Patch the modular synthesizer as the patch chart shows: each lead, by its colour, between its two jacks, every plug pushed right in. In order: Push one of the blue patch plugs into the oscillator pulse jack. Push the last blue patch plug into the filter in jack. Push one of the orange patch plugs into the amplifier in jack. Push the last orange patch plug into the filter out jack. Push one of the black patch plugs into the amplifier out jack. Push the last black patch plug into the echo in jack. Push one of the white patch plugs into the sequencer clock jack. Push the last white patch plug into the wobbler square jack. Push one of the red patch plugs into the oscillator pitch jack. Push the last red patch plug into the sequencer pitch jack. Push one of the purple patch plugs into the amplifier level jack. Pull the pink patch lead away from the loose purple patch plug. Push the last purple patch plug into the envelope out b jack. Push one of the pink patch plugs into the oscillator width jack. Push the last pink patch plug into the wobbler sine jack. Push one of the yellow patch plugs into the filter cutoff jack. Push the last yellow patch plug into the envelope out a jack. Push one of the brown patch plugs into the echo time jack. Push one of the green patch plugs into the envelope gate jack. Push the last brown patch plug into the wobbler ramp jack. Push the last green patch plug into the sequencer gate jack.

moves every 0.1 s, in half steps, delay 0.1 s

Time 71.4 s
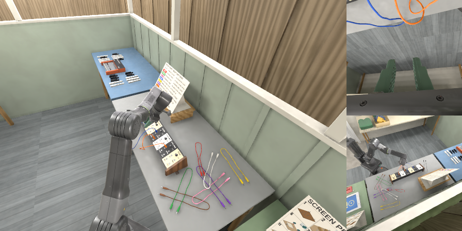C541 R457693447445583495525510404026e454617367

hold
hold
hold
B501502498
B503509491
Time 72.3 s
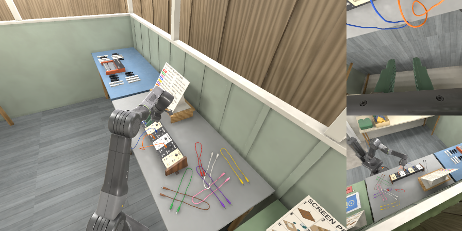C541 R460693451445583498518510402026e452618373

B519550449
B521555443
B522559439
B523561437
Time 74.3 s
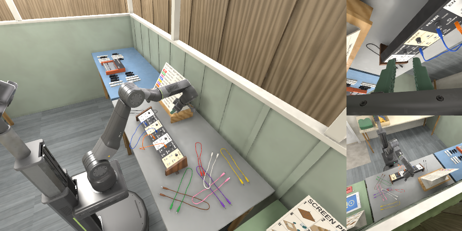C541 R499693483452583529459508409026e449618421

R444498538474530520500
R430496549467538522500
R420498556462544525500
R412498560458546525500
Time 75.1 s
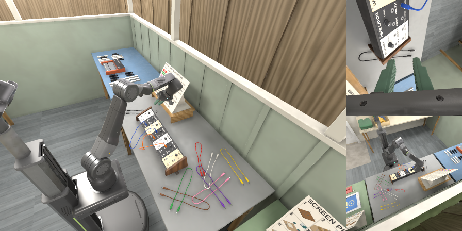C541 R466694508439578517423448463026e438619435

R419520560453550518500
R423530559454550516500
R427538558455550512500
R432546558453552512500
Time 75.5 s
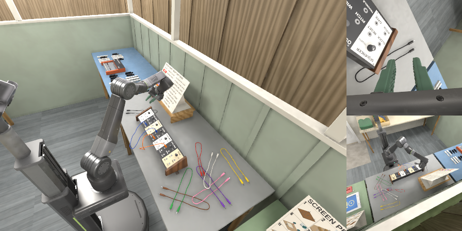C541 R450699520436575514425434508026e434622442

R432550558454552510500
R434554556454552508500
R433556554454552508500
R434558550452552509500
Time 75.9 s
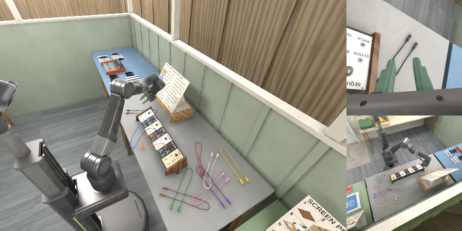C541 R436710533435575512443442558026e429629452

R433560547452550509500
R432562541452546507500
R431562532450542509500
R435562517452532509500
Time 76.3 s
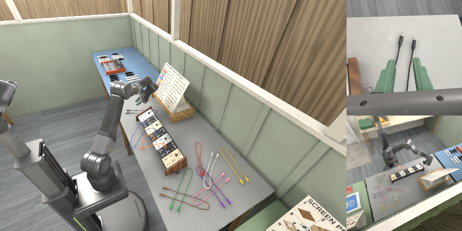C541 R421724544434575508474468591026e423639463

R441560504457518511500
R452552495470508510500
R465546490481502507500
R476534491
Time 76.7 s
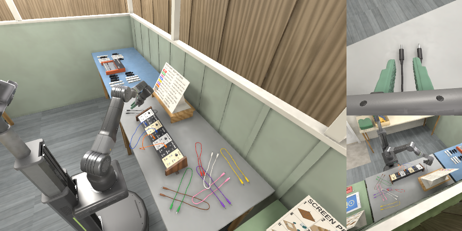C541 R408737547429570495491497600026e420651472

R482524497500500500500
R490512497
hold
hold
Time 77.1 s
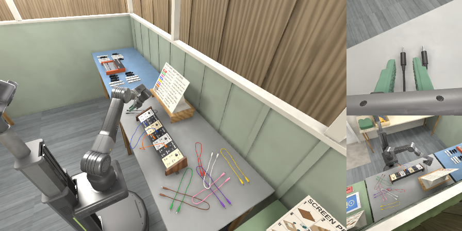C541 R404743546428569493491501600026e418654474

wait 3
R501496496
hold
R501498498
hold
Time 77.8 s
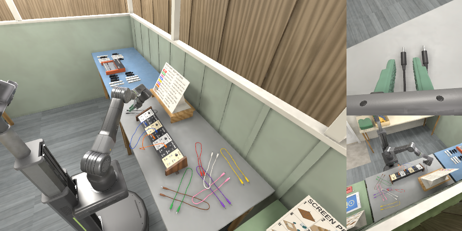C541 R404743546428569493491501600026e418654474

hold
R491510493501502502495
R482524489500504506500
R480528490
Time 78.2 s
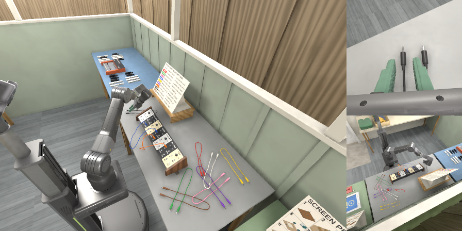C541 R403745545427568494492500600026e418655474

R483524495499502502500
R487516496
R491512495
R495506496
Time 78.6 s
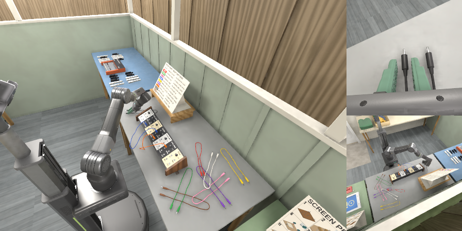C541 R400750545426567495493501600021e417656475

R499502498502500501479
hold
R499498498500500500500
hold
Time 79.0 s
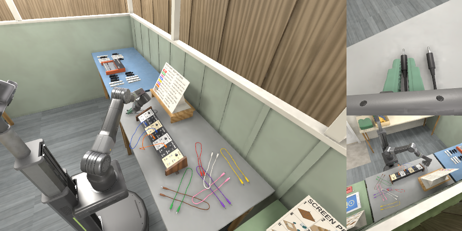C541 R399751544426567495493500600010e417657475

hold
hold
R501500498500500500510
R501500498500500500509
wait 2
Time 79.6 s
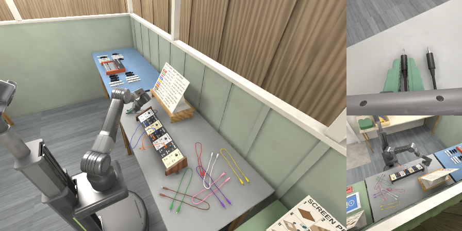C541 R399751545426567495493500600019e417657475

hold
hold
R501492496
R505482497
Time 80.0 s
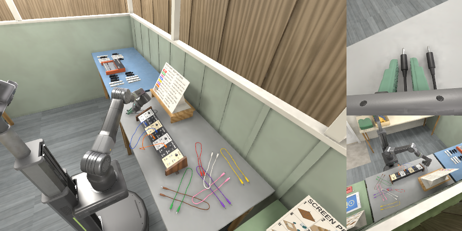C541 R399751545426567495493500600018e417657475

R509474498500500500508
R513466499
R513468497
R511474499
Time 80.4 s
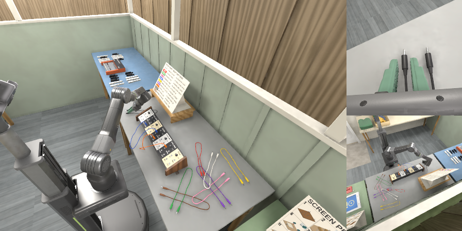C541 R401747545426567495493500600018e418655474

R504486499
R501494498
hold
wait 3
R493510496500500500495
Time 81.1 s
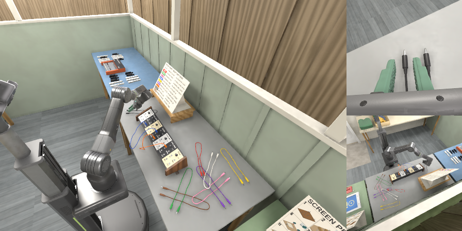C541 R403743545426567495493500600026e419653473

R487524494
R487528496
R488524497
R490518497
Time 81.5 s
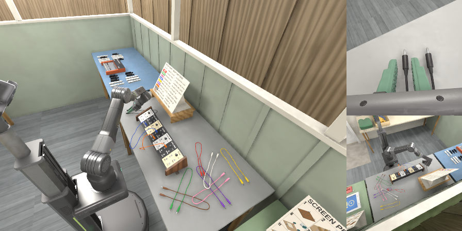C541 R401748544426567495493501600021e418655474

R493512496
R495506496
R497502497500502500479
hold
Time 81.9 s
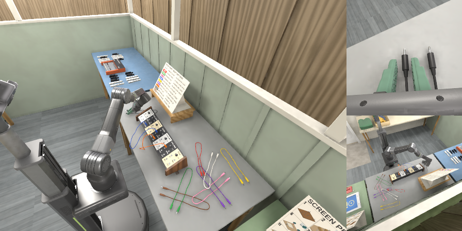C541 R399751544426567495493500600021e417656475

hold
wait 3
R501498498502500501510
R501498498502500501509
hold
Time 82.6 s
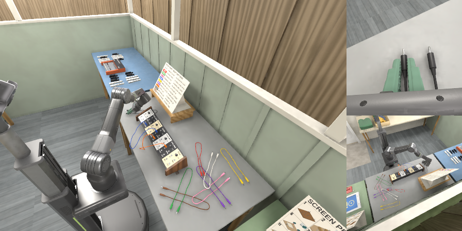C541 R399751544425567496494500600009e417656475

hold
R499498498
hold
R501492498
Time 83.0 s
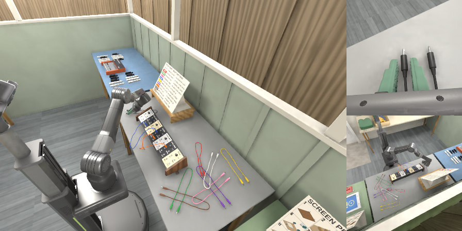C541 R399751544425567496494500600018e418656475

R505484497
R509474498500500500508
R513466499
R513468499
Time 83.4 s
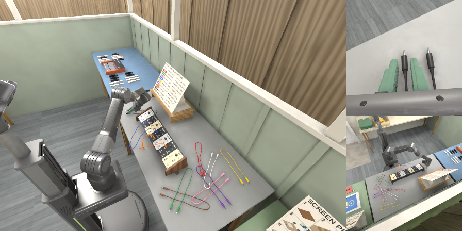C541 R401747544425566495494500600019e418655474

R511476497
R507486498
hold
hold
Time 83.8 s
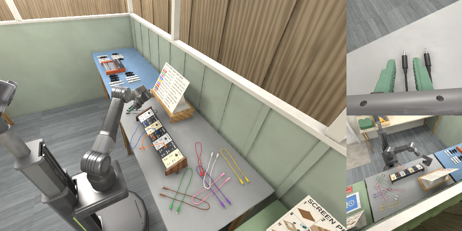C541 R403743544425567495494500600026e419653473

hold
R493512496500500500495
R487524494
R485528496
R487524494
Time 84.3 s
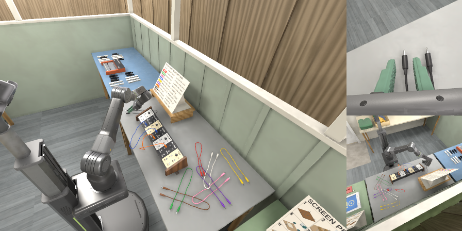C541 R401747544425566495494500600021e418655474

R491518495
R492512498
hold
R497502497500500500479
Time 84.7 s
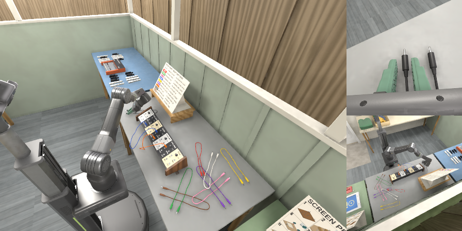C541 R399751544425566495494500600021e418656475

hold
hold
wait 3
R499498498501500498510
R499498498501500498507
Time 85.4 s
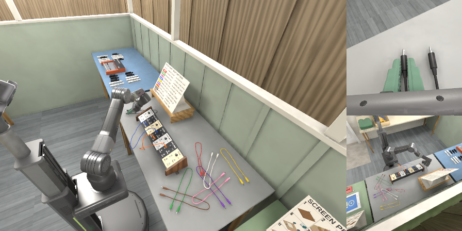C541 R399751544425566495494500600009e418656475

hold
hold
hold
hold
hold
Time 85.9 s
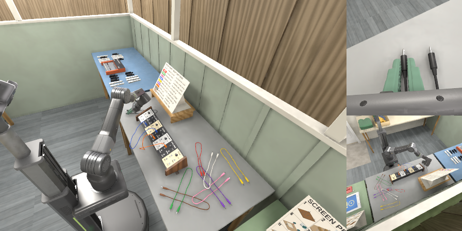C541 R399751544426567495494500600017e417656475

hold
R501498498
R501500498
R501502498
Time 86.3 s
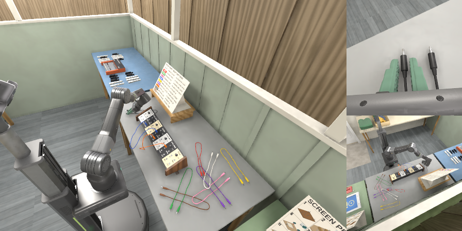C541 R399751544426567495494500600016e417656475

R499502498
hold
R499500498500500500484
hold
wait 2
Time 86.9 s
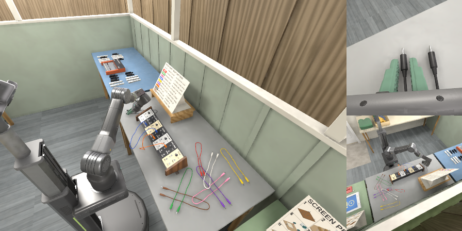C541 R399752544426567495494500600016e417656475

hold
hold
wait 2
R499484498
R499466496500498500500
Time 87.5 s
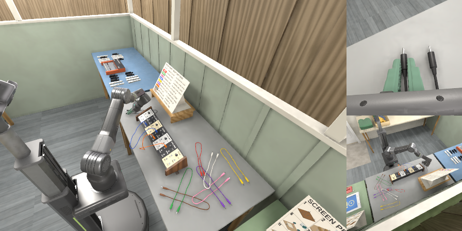C541 R399752544426567496494500600009e417656475

R506448493513492499500
R513438491525482499500
R522430489537472496500
R527428487545466494500
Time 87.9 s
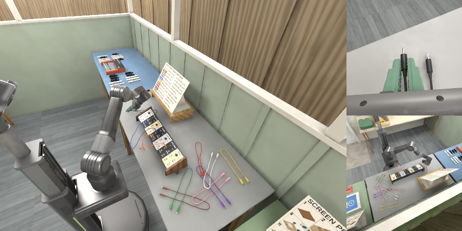C541 R401740543427568497484488598009e417647470

R532422482551462496500
R537418479551458496500
R541414478552456494500
R544410477552456492500
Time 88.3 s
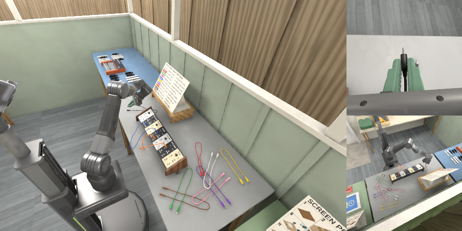C541 R408725540429571502460458581009e419637463

R548406476554458492500
R548404476554458492500
R553402475553460488500
R555400476554462486500
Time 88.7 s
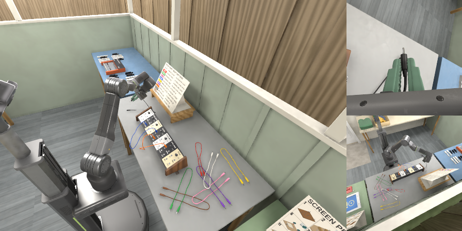C541 R418705535432573509436435542009e421626451

R555396474554462484500
R556396472555464482500
R557396468555466480500
R558398462554464480500
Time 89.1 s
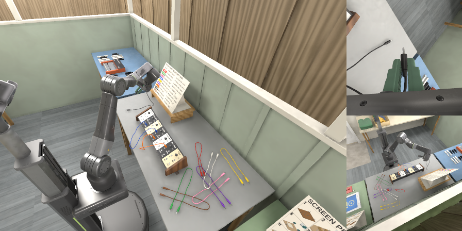C541 R431683530437575521423437494009e423616438

R558406448550462477500
R557422431546460476500
R549450408539456480500
R539480391528452481500
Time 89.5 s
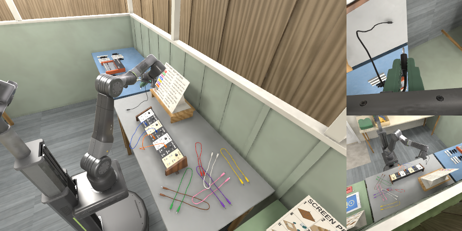C541 R445662517442574533424464446009e423607421

R527510381521450485500
R518530376515450490500
R511544379512452495500
R509548380509454496500
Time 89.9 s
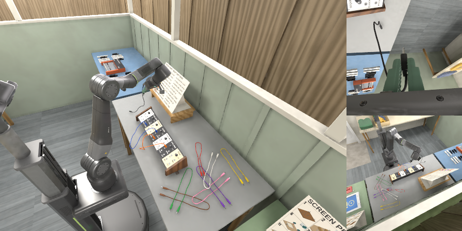C541 R451664494439575525443481420009e423603413

R509552380509458498500
R512554383508462500500
R518554385508468500500
R523554388509474498500
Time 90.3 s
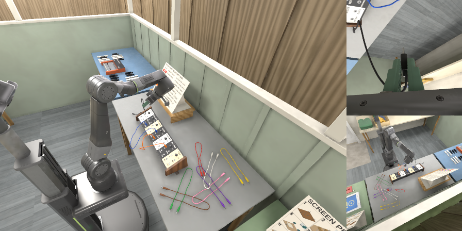C541 R454676466434574510474490404009e423601405

R530556392510482494500
R539558397511490491500
R549562401512494487500
R555564408513498483500
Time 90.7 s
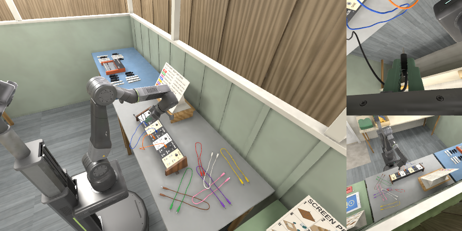C541 R460687445435576509484498401009e425601400

R562568414516500480500
R564572420517502476500
R563574431518504472500
R559576444516504471500
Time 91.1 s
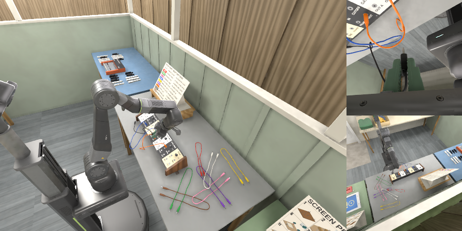C541 R473701427446582519485513402009e430601395

R550576469510504480500
R540574491505504489500
R527566506
R516554511
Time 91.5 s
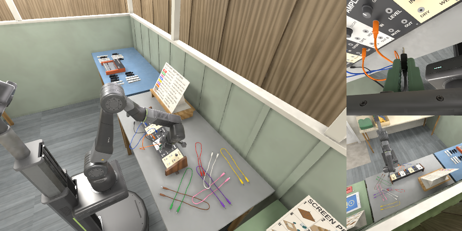C541 R485718419459587528485524404009e439604394

R510540509
R509528505
R504514501
hold
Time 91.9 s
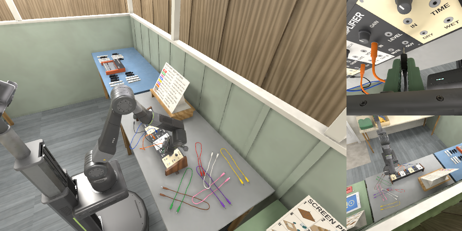C541 R488728421460587528485524404009e448609397

R498498499
hold
hold
hold
hold
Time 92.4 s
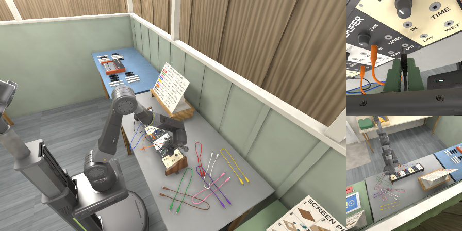C541 R488728421460587528485524404009e448609397

R496500501
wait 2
R498498499
hold
R496500499
R492502498
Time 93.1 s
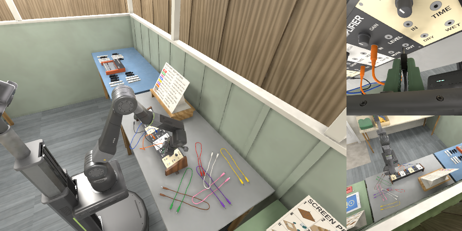C541 R488728421460587528485524404009e448609397

R488504499
R488504499
R492506500
R498508499
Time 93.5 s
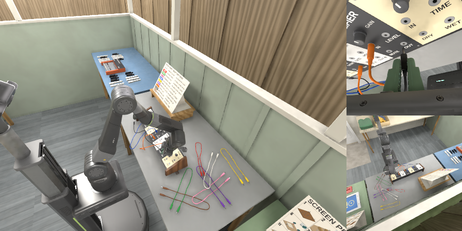C541 R486729421460587528485524404009e447609397

R502508501
R502508501
R501508502
R501510502
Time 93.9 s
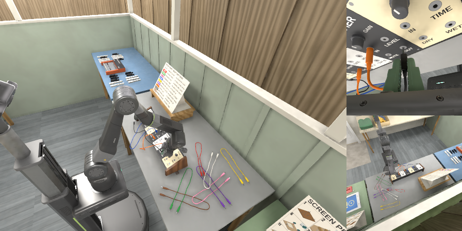C541 R487731421460587528485524404009e449609398

R503510503
R503512503
R503512503
R503512503
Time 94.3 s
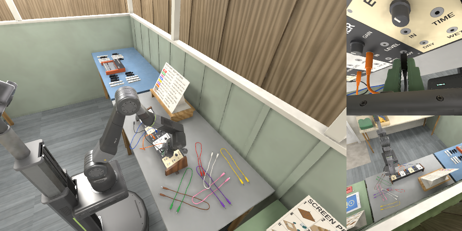C541 R487733421459587528485524404009e451611399

R505516504
R505516504
hold
hold
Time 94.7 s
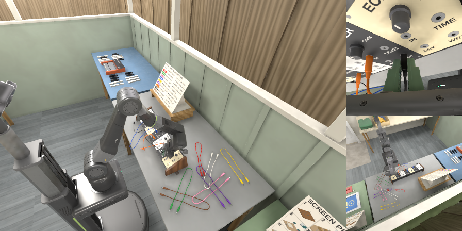C541 R488734422459587528485524404009e452612399

hold
R500504500
R500500500499500498510
R498500499499500498509
hold
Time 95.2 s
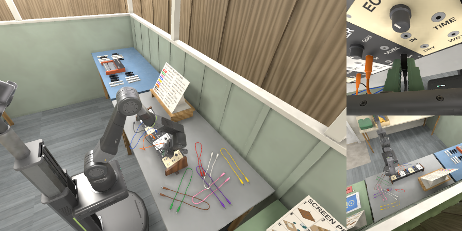C541 R488734422459587528485524404009e452612399

R500498500501500498500
R500496500
R504484495
R510468488
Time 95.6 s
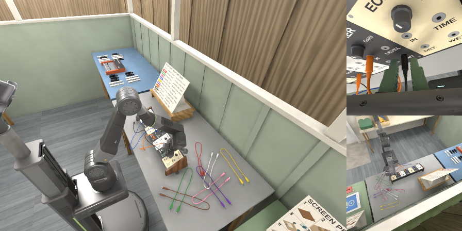C541 R488734422460587528486524404018e452611399

R515448483
R516432482
R503412482499504502500
R486402490500514506508
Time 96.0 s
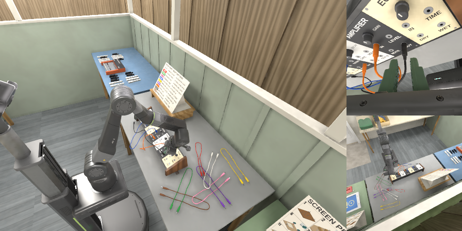C541 R491721418460587528485524404018e447608395

R468420518500534516500
R453448547498552529500
R447472564497560534500
R448486566495560538500
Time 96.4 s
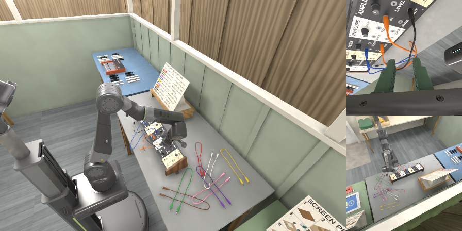C541 R484706424458582539454519413026e435602391

R450492567495558540500
R449498569494558542500
R450500567494556544500
R452502566491554545500
